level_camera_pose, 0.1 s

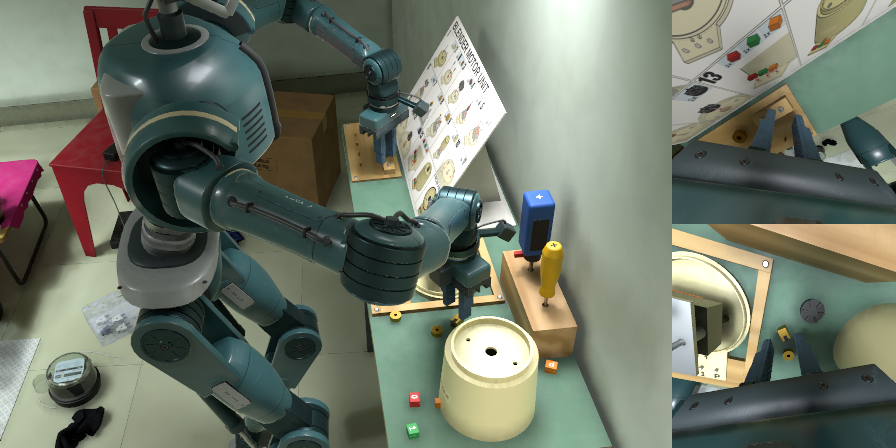R 141 884 855, 4 100 1, 52 -1 -85, 30. L 46 882 1315, 0 100 1, -66 1 -75, 25. Base. Camera 1734, -4 63 77, 100 7 0
R535721464504600501552499415030 L511720579500600501434501425025 B500500500

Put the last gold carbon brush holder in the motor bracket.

R535722464501600500566499425030
